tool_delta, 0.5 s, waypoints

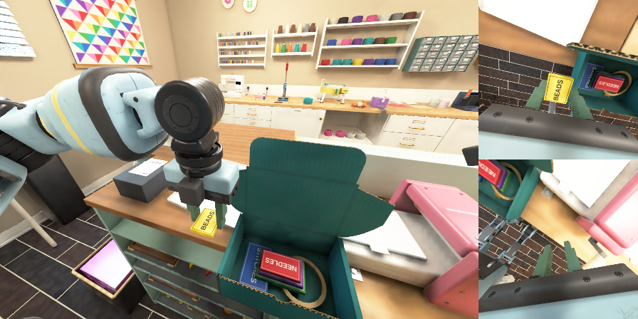R 306 217 80, 0 100 0, 84 0 53, 24. L -61 253 213, -1 100 1, 95 1 -30, 44. Base. Head 18 30. Camera 1238, 0 50 87, 100 0 0

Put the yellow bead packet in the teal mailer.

R500500500500500500500 L505635516499500500490 B500500500
